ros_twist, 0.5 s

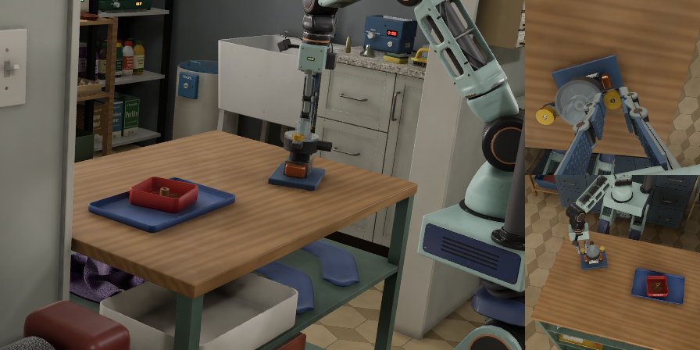R 559 -29 1014, 0 0 -100, 49 -87 0, 24. Base. Camera -704 1561 1469, 63 -72 -28, -73 -67 10

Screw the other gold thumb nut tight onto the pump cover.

twist: {linear: {x: 0.000, y: 0.000, z: 0.000}, angular: {x: 0.00, y: 0.00, z: -1.12}}
gripper: {position: 0.034}
cmd_vel: {linear: {x: 0.000, y: 0.000}, angular: {z: 0.000}}
